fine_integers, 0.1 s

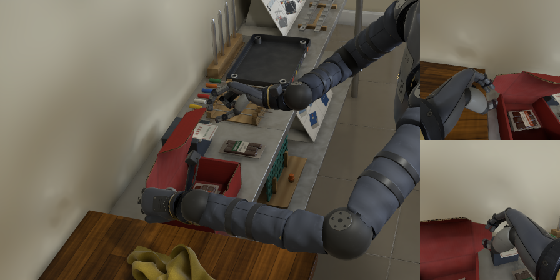R 581 -101 206, 76 31 -57, 63 -59 51, 23, tips 15 28 124, 24 66 125, 7 66 125, -10 41 66, -22 39 59. L 660 214 172, 7 -77 -63, -100 -5 -5, 23, tips 15 -28 124, 24 -66 125, 6 -65 125, -10 -40 67, -22 -39 60. Camera 293 1419 1182, 16 -81 -57, -99 -15 -7
58148,-10103,20626,23052,13534,13845,2281,1513,2795,12449,2369,6557,12512,666,6596,12492,-991,4060,6566,-2157,3931,5933,65983,21435,17169,17395,-16892,8717,2294,1520,-2754,12444,2374,-6564,12501,586,-6532,12517,-1001,-4011,6654,-2155,-3944,5988

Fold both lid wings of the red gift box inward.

59919,-13652,19593,25480,13558,14967,2293,1526,2850,12414,2372,6572,12504,666,6643,12557,-994,4066,6563,-2135,3921,5959,69252,22787,18180,18450,-14568,10242,2278,1532,-2747,12446,2296,-6568,12551,585,-6539,12522,-987,-4014,6692,-2110,-3968,5997
